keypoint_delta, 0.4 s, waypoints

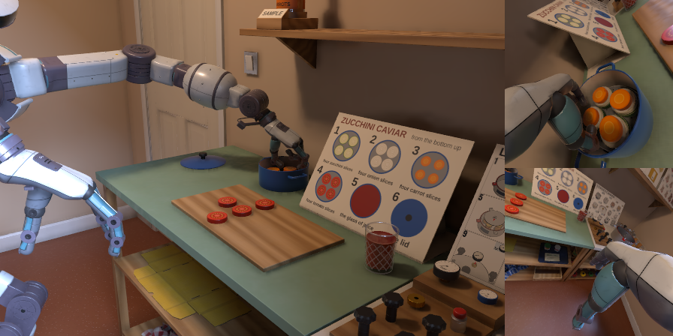R -301 357 686, 0 100 0, 100 0 9, 119, tips 21 -14 152, 30 130 154, 6 130 155. L 128 496 1495, 16 98 14, -85 6 52, 31, tips 23 -23 138, 23 -95 140, 9 -54 92. Base. Camera 543, 0 32 95, 100 0 0

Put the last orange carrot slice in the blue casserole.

R500500500 L495454495495500501503499498t499502500i500499501m500500500 B500500500
